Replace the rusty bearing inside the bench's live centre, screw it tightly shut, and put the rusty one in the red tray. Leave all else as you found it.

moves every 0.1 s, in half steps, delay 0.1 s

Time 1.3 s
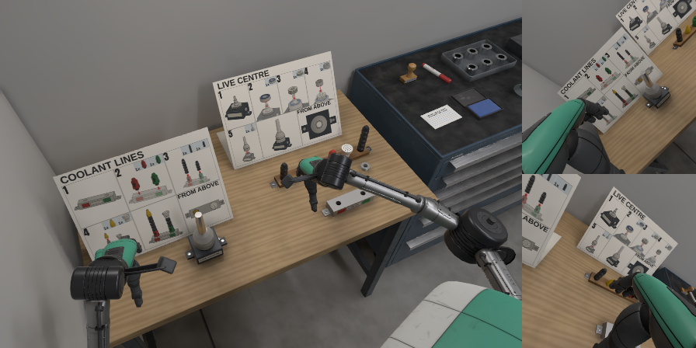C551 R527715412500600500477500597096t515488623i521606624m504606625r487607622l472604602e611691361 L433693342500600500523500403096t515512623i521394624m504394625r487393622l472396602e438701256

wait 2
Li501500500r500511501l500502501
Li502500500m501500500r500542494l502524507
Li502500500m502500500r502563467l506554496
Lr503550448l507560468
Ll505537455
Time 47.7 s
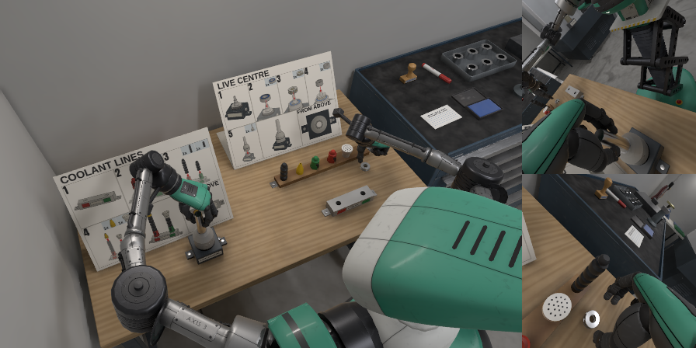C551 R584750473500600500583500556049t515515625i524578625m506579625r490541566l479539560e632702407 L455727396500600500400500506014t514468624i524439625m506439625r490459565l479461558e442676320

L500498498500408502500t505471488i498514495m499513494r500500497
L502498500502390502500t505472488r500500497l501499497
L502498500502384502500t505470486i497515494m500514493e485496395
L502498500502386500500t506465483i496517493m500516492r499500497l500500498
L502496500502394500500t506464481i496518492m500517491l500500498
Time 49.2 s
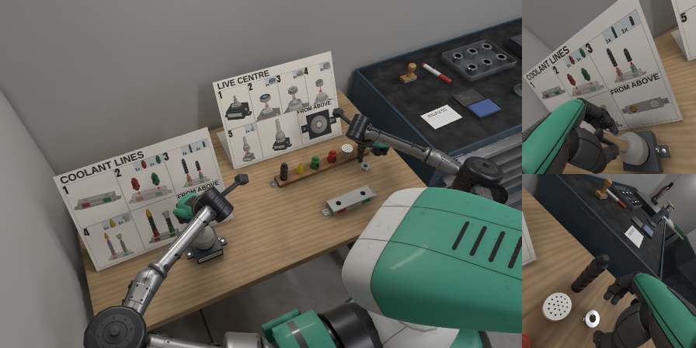C551 R584750472500600500583500556049t515515625i524578625m506579625r490541566l479539560e632702407 L455728396501600501587499451012t514467624i525440625m505441625r490458556l478458551e440668310

L498486502498378502500t507469485m501513493e543474612
L500482500498388502500e545470593
L502482500498412502500t506470486r500499500e541470568
L500482500498452502500t504471487e527474538
L500488500498484502500i494519492
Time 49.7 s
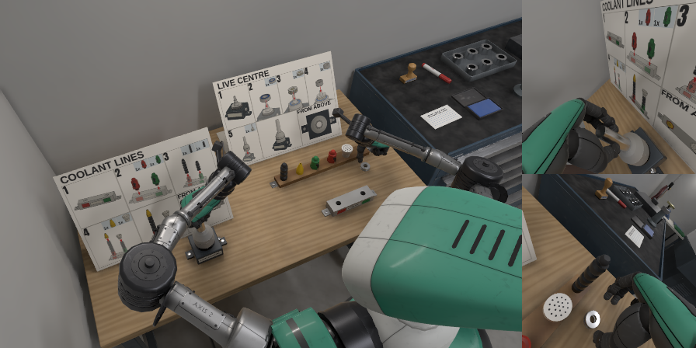C551 R584750473500600500583500556049t515515625i524578625m506579625r490541566l479539560e632702407 L455726396500600500592500539011t516466623i526438625m505441624r490457556l478458551e449662329

Lm500512494
hold
L500492500t503469485i496522490m500513493
L500480500e504488499
L500462500t501466484i496526490m500515493e510470498
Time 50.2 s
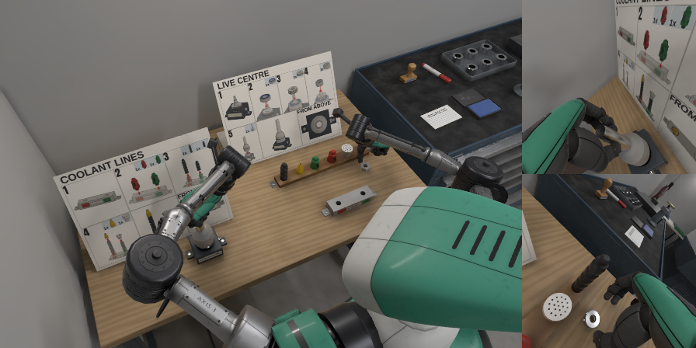C551 R584750473500600500583500556049t515515625i524578625m506579625r490541566l479539560e632701407 L455725396500600499591500541011t518465623i525437626m505442624r490457556l478458551e450661329

L502440500i495526489m500515492e511462492
L504422499i492524490m500514493e515454491
L522424498500520500500t505473488i490524490m501506498e515448483
L546434498500544500500t500481492i498526492m502497503e510454476
L569460498500566500500t496483493i501524493m502491506e501470471
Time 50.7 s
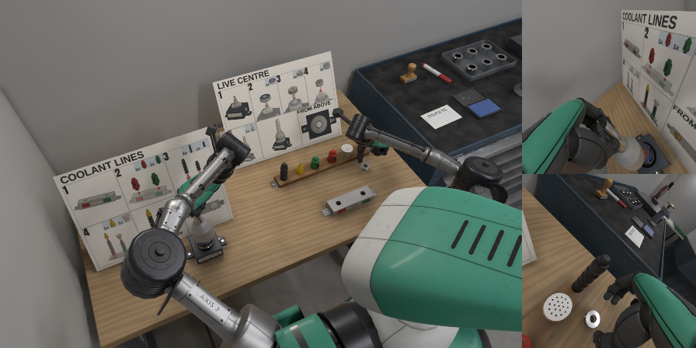C551 R584750473500600500583500556049t515515625i524578625m506579625r490541566l479539560e632701407 L457711396500600500594500533003t519461623i523432627m505454619r490457556l478458551e453650326

L581480498500576500500t496487495i496522493m501491505e495484472
L585492497500582500500t495493498i496519495m501489505e493492473
L585494497500584498500t497497499i496517495m501490504e491496473
L585496497500584498500t499500500i496515496m501490504e486508476
L587494496500584498500t501501500i497513497r500500501l500500501
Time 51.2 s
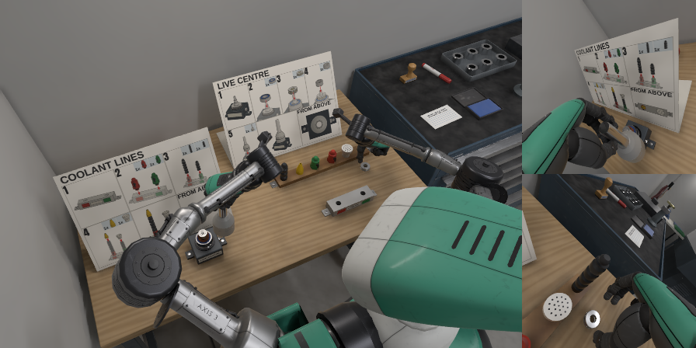C551 R584750473500600500583500556049t515515625i524578625m506579625r490541566l479539560e632701407 L477708396500600500594500466007t512462624i525436627m506445624r490457556l478458551e450648319

L586506495498582498500t502503501i500500501m500499500r500502507l501502506
L582508495500582498500i501497501r500502506
L567520498500568498500l500501504
L536518498500536498500r500500502l500500502
Lr500500502l500500502
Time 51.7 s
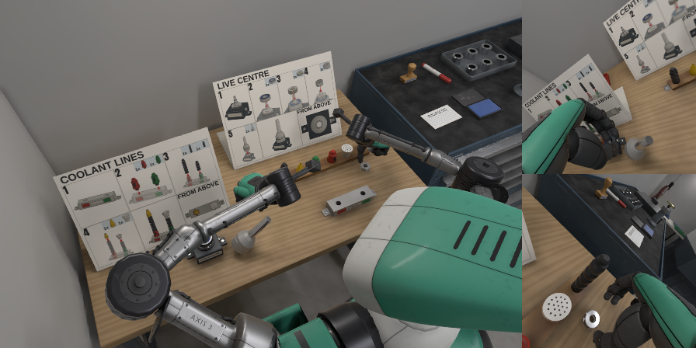C551 R585750473500600500583500556049t515515625i524578625m506579625r490541566l479539560e632701407 L497709395499600500554500416006t515463624i524442625m506442625r490459562l478460557e447652317

L500502498500500498500r500500502
Lr500500502l500500502
hold
L500500500500500500500r500501501
Lr500501501
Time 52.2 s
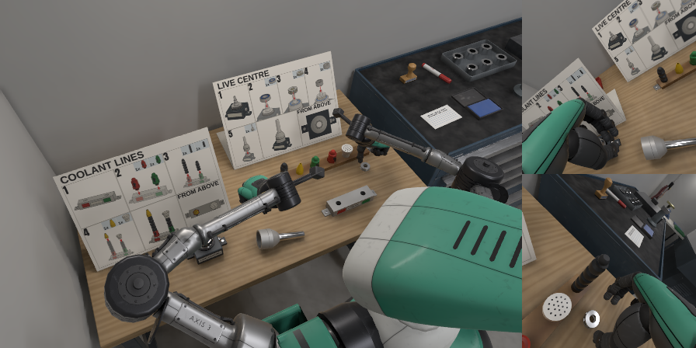C551 R584750473500600500583500556049t515515625i524578625m506579625r490541566l479539560e632701407 L497710395500600500553500415007t515464624i524442625m506442625r490459565l478460559e447652316

hold
hold
Lt500506501i500493502m500503497
Lt500520503i499477504m499513485
Lt500536501i496463501m499517466
Lt500539498i492463496m499510459
